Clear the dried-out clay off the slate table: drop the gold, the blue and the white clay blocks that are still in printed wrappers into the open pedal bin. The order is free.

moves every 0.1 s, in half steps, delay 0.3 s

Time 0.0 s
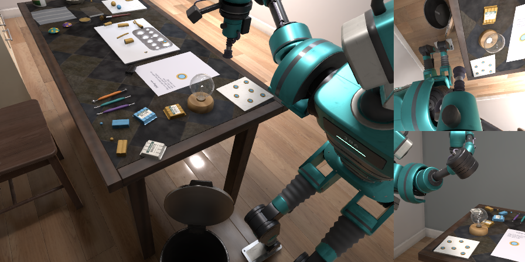C545 R523581392500600500444500583040e552556453

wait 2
R496502501497502499500
R489508504495508498500
R481512505491512499500
R476516505489516498500e487532511
R470524507485520495500e483542513
R463532505485522493500e481546511
R460536502485524493500e476550509
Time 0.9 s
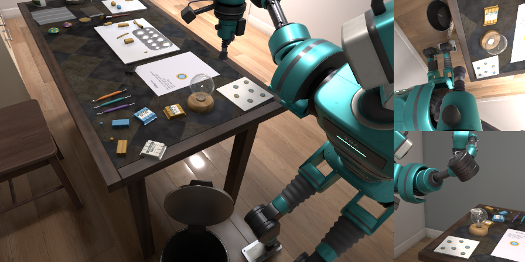C545 R520583393501600495450505586040e551558454

R456542497484524491500e470554507
R452550490486526490500e467554504
R451556484488526490500e462552495
R450558476491524488500e453554490
R452560469495522487500e446550482
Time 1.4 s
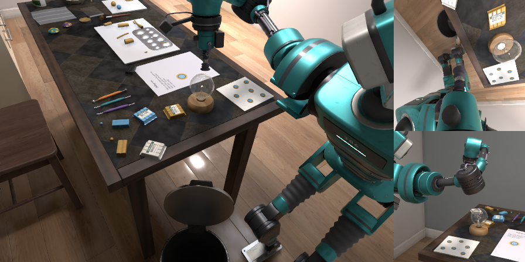C545 R509593394506598479471522593040e545571457

R454562464498520488500e447540477
R457562458503520490500e445530473
R461560457508518493500e448520468
R463558458511516496500
R466552461515514499500
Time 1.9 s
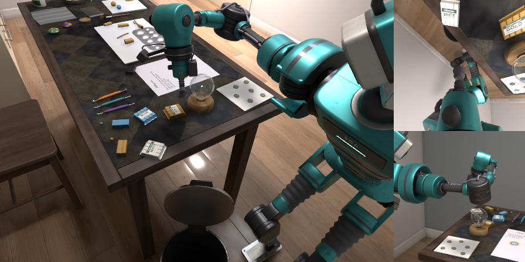C545 R496609385511595471495529595040e532585453

R468546467516514503500
R469540475518514504500
R470534481519512506500
R472526487518512508500
R474520495516510509500e480484482
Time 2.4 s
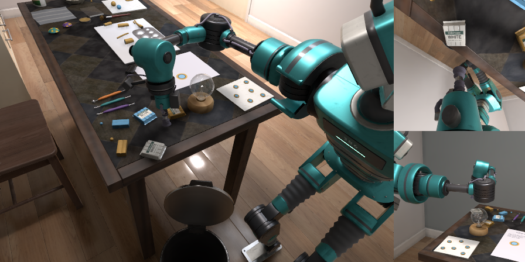C545 R486624375510598482510517598040e518589443

R478516498514508508500
R481510501512508508500
R488508502508506505500
R492504501
R496502500501500502500
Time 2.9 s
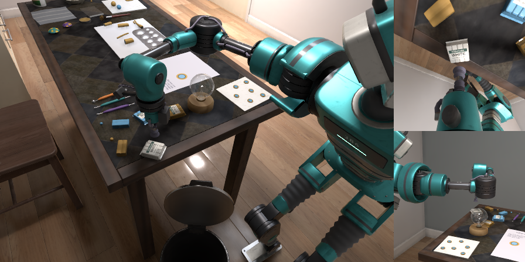C545 R479630372503600497519502598040e511588436

R500500500501500502500
hold
hold
R498516501500500500460
R496534500
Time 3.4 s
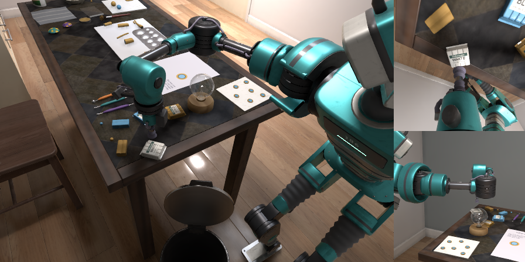C545 R478631373500600500521500598040e510589435

R497542499
R500540500
R500532500
R500526500
R500518500
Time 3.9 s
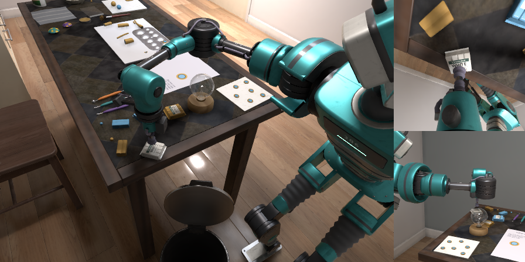C545 R477638373500600500521500598000e510590434

R500510500
R500504500
hold
hold
R500484500
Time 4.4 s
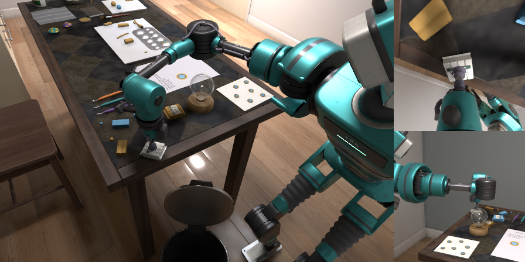C545 R477643372500600500521500598000e510591434

R500464500
R504444494
R511434483
R526440456501500502500
R541456433502500506500
R551486419503500507500e466490449
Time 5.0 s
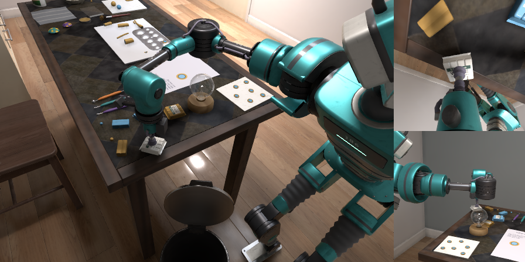C545 R477636372500600500521500598000e510590434

R557516417501500508500
R558544425500500511500
R555564435502500510500
R548576446502500512500
R544584458500500513500
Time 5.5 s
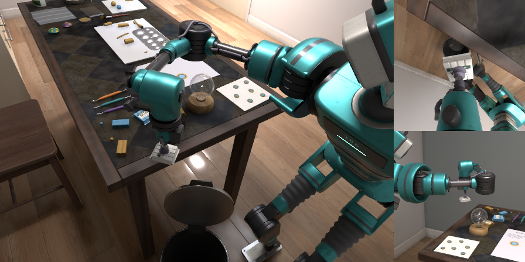C545 R489628354494600502521500598000e502588423

R541590468500500513500
R537596473502500512500e490536450
R533600479502500512500
R529598487500500511500
R524586491501498508500
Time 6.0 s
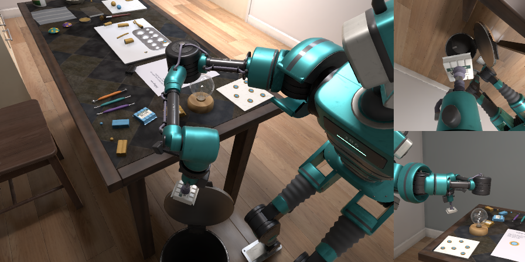C545 R502650341483598504521500598000e497596407

R519572495500498506500
R514554497500500504500
R510538498
R506520498
hold
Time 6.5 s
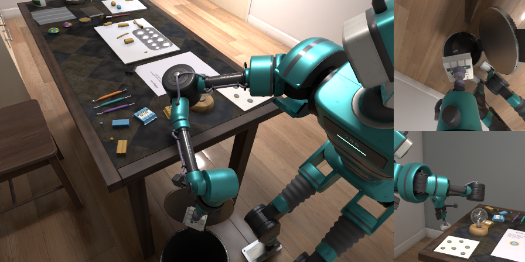C545 R510675337474596505521501598000e497608396

hold
hold
R500500500500500500530
hold
hold
hold
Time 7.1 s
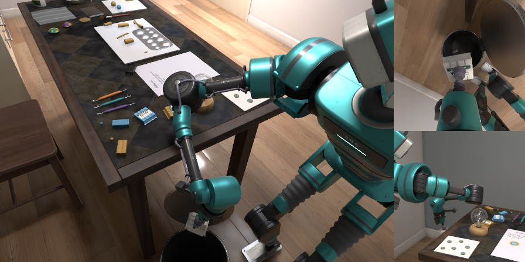C545 R511680336473596505521501598000e498611395

hold
hold
hold
hold
R498482501
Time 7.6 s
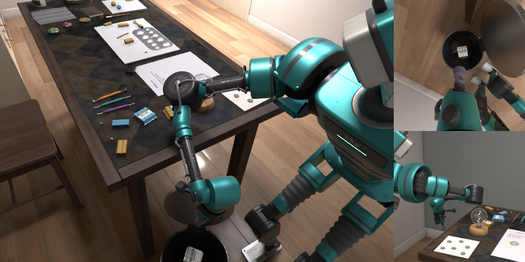C545 R511680336473596505521501598040e498611395

R494462500
R489444500
R487428500
R482412509
R476402515
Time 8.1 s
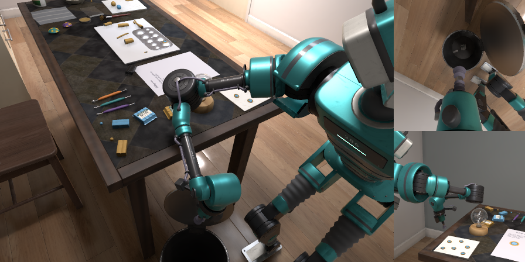C545 R510676336473596505521501598040e497609396

R471402526501500497500e500444545
R466408536500500494500e507446559
R462416548499500492500
R458424560498500490500
R454434571500502489500
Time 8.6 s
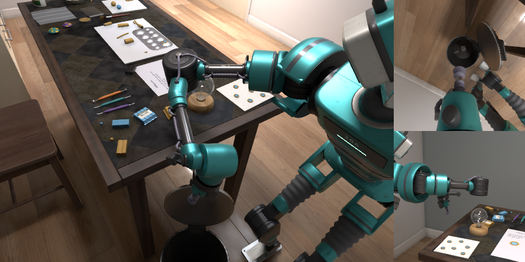C545 R505652340474596505521501598040e496597404

R452446578500502489500
R450458583498500488500
R449468587498500488500
R451476591500500487500
R451482593500500487500
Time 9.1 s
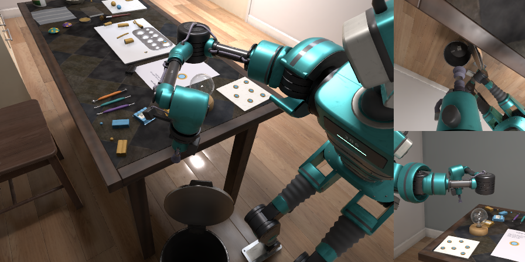C545 R493632357483598503521501598040e504588426

R449490594498500490500
R450496595499500492500
R450500595499500492500
R453504592499500492500
R460508581
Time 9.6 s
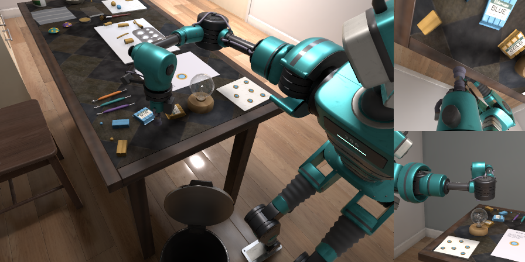C545 R479626382494600501521501598040e517588442

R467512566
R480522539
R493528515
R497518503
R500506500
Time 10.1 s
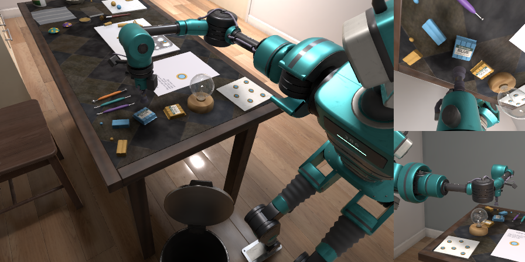C545 R467627406500600499522501598040e523588448

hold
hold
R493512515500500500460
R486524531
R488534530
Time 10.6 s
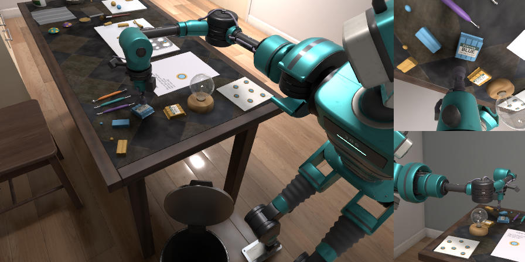C545 R466631408500600500521500598040e524588448

R491538522
R495536515
R498530505
R500522500
R500514500
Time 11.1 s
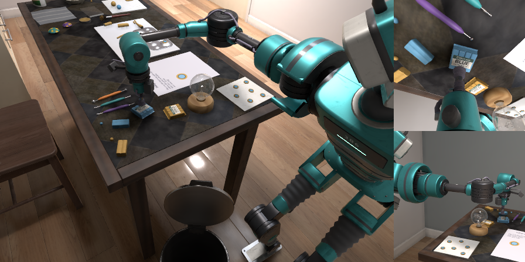C545 R464638414500600500521500598000e524588449

hold
hold
R500484500
R501464497
R508446486
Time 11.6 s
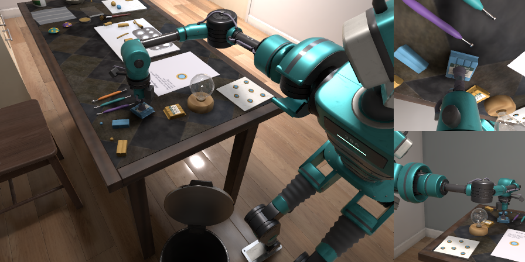C545 R463643414500600500521500598000e524589448

R516436473
R532442448
R546454423
R552472410
R555488407
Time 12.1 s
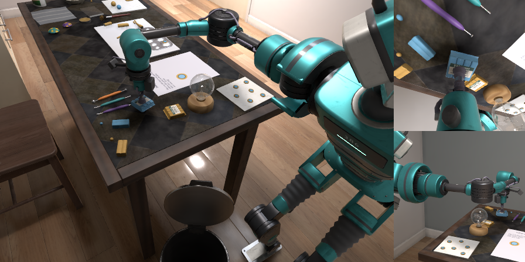C545 R465632411499600500522500598000e525588449

R557498406
R556500404
R557500406500500500500
R557500406501500504500e453500454
R557500406500500506500
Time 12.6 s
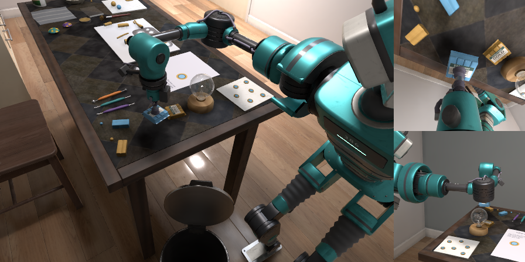C545 R480626388499600500521500598000e520588445

R557500406500500506500
R557502406501500508500
R555506407502500510500
R553526412500500511500
R548548422500500511500
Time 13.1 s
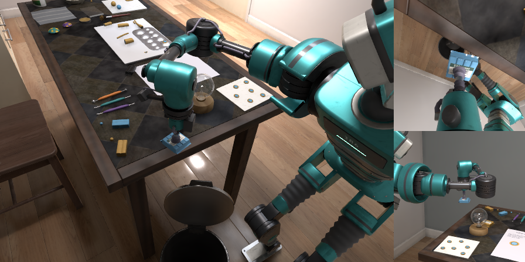C545 R496626362495600501521500598000e507589430

R536572442502500510500
R526594460502500510500
R515604477500500511500
R507606489500500511500e502540478
R501608497502500510500
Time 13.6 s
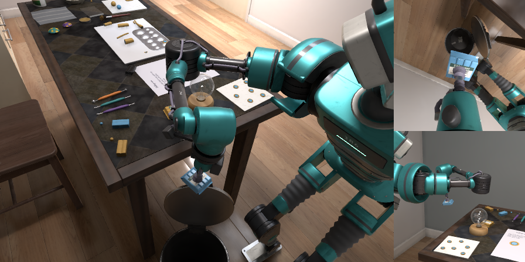C545 R509636340485599503521500598000e496594405

R500606500502500510500
R501594502500498506500
R501578502500498504500
R500558500501500504500
R500538500
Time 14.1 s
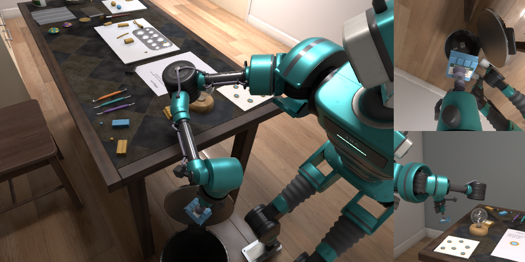C545 R511666336476597505522501598000e497607398

R500518500
R500506500
hold
hold
R500498500498500501530
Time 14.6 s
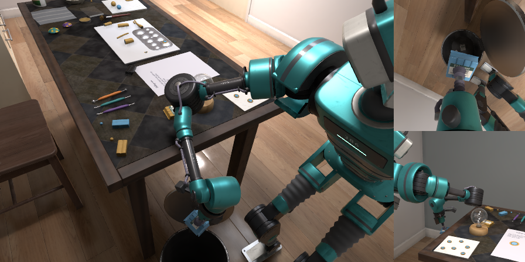C545 R511680336473596505521500598000e498614396

hold
R500500500500500500500
R500500500
hold
hold
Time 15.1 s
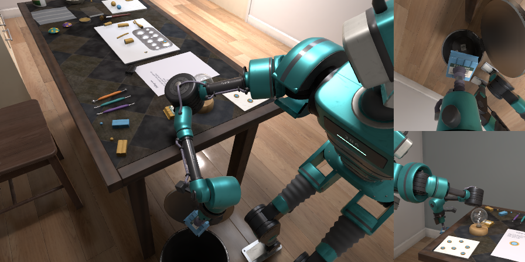C545 R511680336473596505521501598040e499614396

hold
hold
hold
hold
R500496500
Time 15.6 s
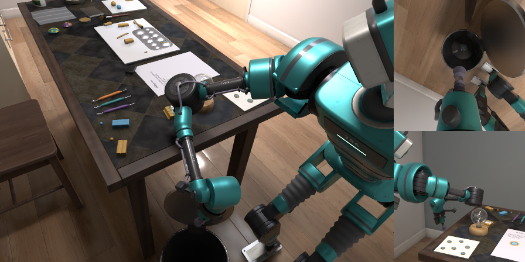C545 R511680336473596505521501598040e499614396

R498482501
R496466500
R491444499
R489426500
R485410506
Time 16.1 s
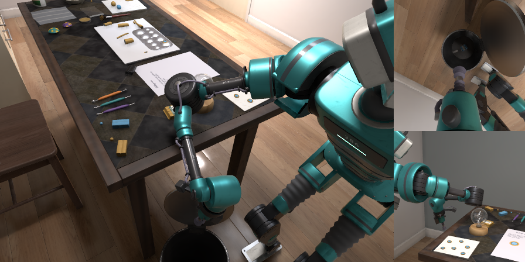C545 R511678336473596505521501598040e498613396

R483400513
R480396520500500496500
R479400529501500491500e502444544
R477406543502502489500
R476414556501502487500
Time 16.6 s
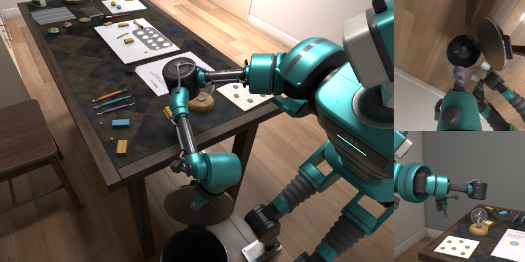C545 R507657338473596504521501598040e496603401

R473428572501500485500
R474442584500500483500
R475460595500500483500
R476476601500500483500
R477488605502502482500
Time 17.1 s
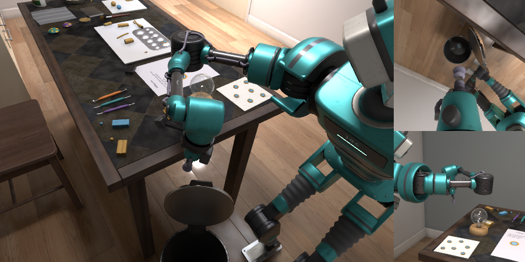C545 R501632351484599505521499598040e500591419

R478496606503502484500
R478500606501500485500
R478502606501500487500
R478502606502500489500
R478504602500500489500e552500536
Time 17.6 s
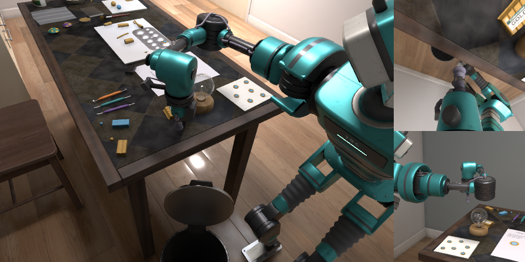C545 R494626379500600505521495598040e517588443

R481508592500500494500
R487512573501500497500
R495520544
R498528518
R500520504
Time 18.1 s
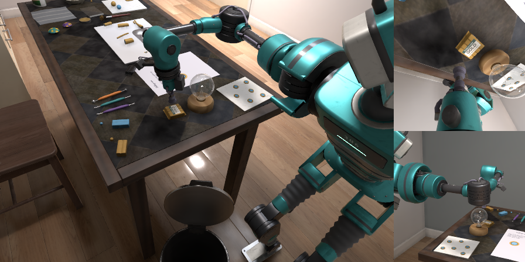C545 R488627407510599504521494598040e533587454

hold
hold
hold
R503516503500500500460
R506534504
